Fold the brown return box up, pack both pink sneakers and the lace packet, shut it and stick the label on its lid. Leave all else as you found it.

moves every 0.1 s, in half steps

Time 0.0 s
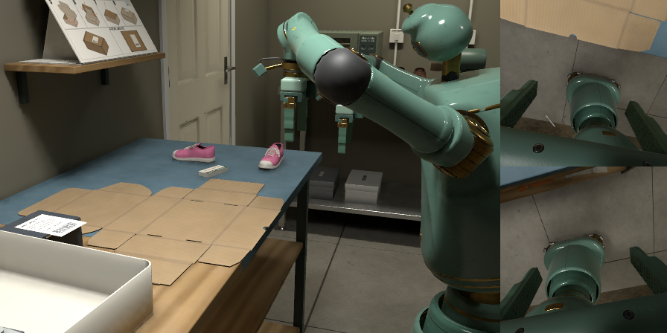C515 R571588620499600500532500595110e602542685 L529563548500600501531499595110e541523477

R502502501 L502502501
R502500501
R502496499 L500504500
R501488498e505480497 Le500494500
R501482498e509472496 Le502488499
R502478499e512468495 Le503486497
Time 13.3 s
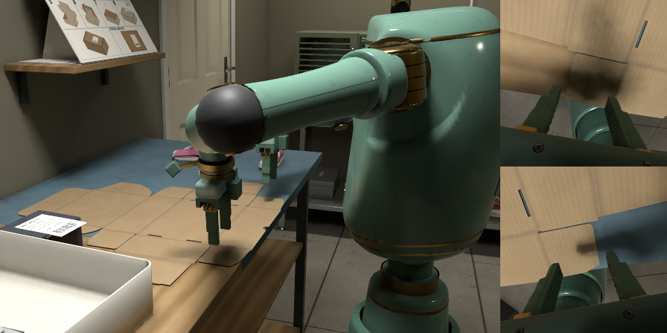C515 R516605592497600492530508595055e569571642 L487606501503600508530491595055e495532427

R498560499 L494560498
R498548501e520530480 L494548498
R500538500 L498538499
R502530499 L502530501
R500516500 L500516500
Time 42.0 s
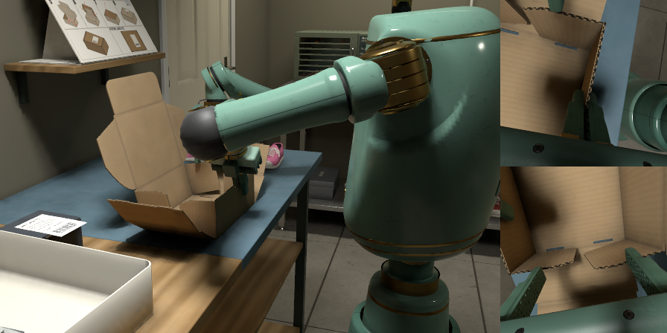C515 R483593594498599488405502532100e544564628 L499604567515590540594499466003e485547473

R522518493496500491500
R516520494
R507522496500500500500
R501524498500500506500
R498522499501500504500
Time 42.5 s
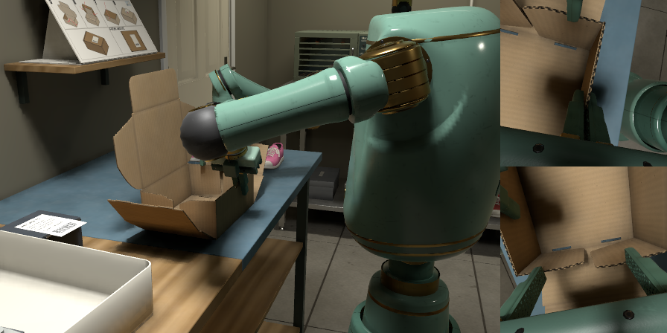C515 R485594593494599489405498532099e547567630 L499604567514590540594500467003e485547473

hold
hold
hold
L494506500500496500540
L494506500500496500540
L498506501500498500540
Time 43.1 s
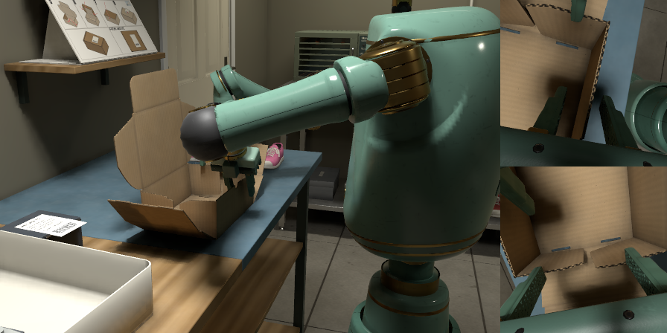C515 R485594593494599490405497532099e548567630 L498604567514590540595500468043e485547473

R498516499497500495500 L499504502500500500524
hold
hold
L497474497499494498500
L493422494497486495500
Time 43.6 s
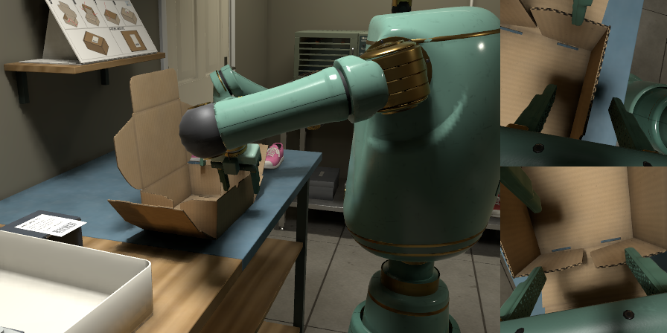C515 R485594593494599490405498532099e548567630 L498600567513590540596499471066e484546473

L481394478496476491500
L463402451494464482500
L447422428492456477500
L439440418492452475500
L438448415492450475500
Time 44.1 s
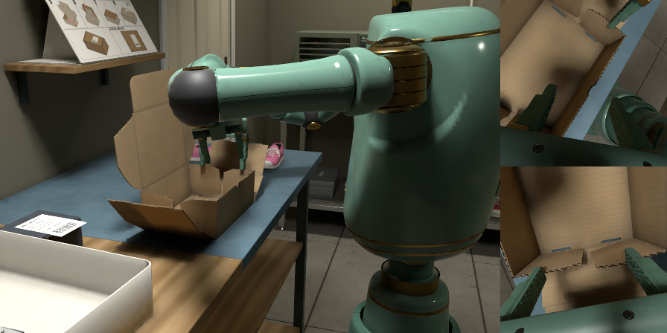C515 R485594593494599490405498532099e548567630 L487577551514590541598482507066e482529458

L436450415490450475500
L435458410490450475500
L432472406492450475500
L431496399492452475500
L431524395492456477500
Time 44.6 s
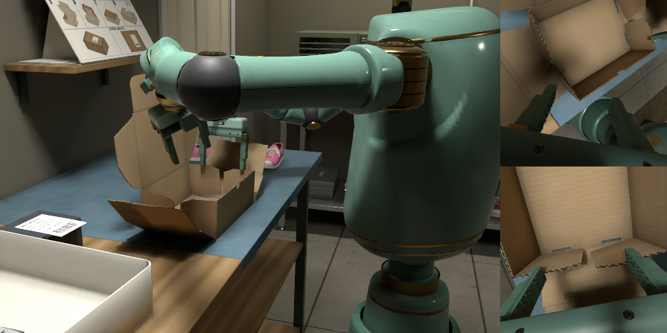C515 R485594593494599489405498532099e548567630 L470569526515590542579464549066e489522438

L433544393493458480500
L435552392492460481500
L437554392492460481500
L436554396492460481500
L436554396492462481500
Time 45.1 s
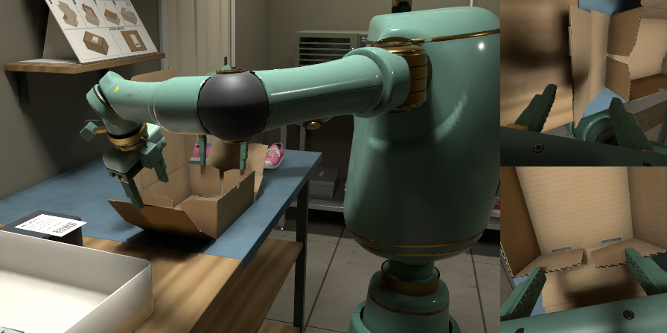C515 R485594592494599490405498532099e548567630 L453582497516589542548456575066e496527425

L435552394492462481500
L450542416495470486500
L473524460498484493500
hold
hold
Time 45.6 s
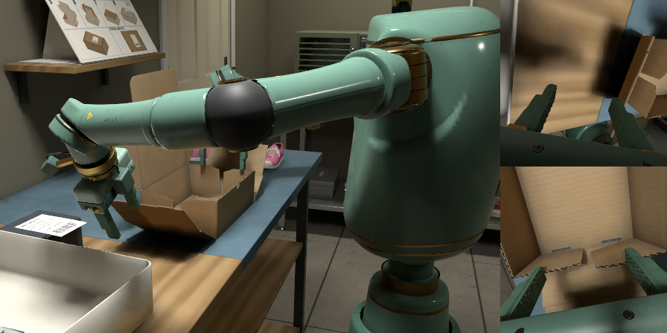C515 R485594592494599489405498532099e548567630 L445588484516589543531454583066e498529423

hold
hold
R500516500499500496497 L496538514e491504512
R502514499 L495570528
L498574531
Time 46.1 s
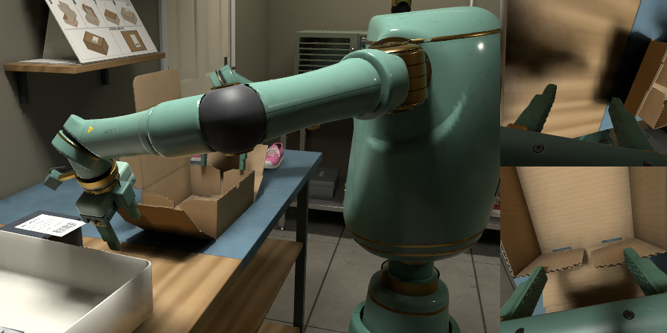C515 R485595592495599490405498532096e548567630 L444598487516589543531454583066e496531426

L506552531
L516500541504500499500
L520452557509500498500
L523432568511500497500
L528440574512500495500
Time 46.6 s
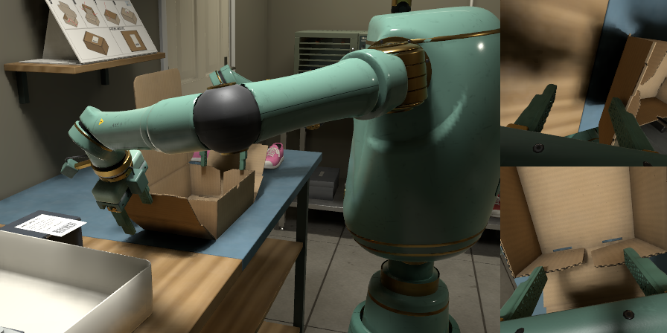C515 R486595592495599489405499532096e548567630 L449591501518586548530449580066e494532428

L531464580512500495500
L531490587512500495500
L534520592e480508536
L535540594504500499500e478514544
L531542585e480516546
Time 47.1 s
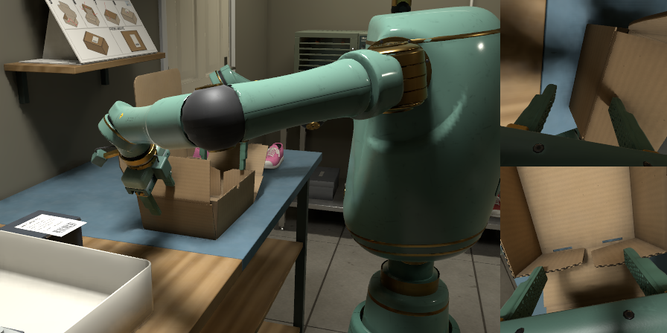C515 R486595592495599489405499532096e548567630 L458593524520582554528443577066e490533436

L528534574
L524520564
L522512559498500501500
L518510548484500504500
L514514535473502509500
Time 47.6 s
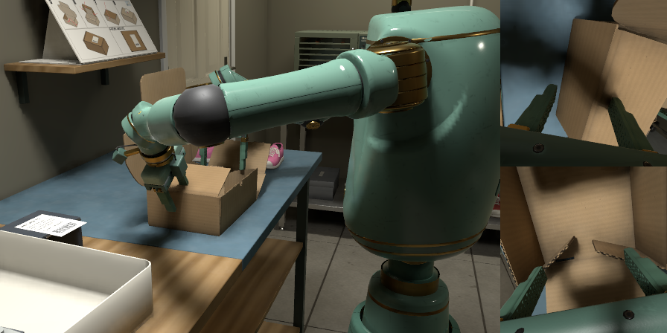C515 R486595593495599490405499532097e548567630 L463596538518586548529448581065e486534447

L509518521465502514500
L504522507463502515500
L500524500461500515500
L499526498462500513500
L497528495462500513500
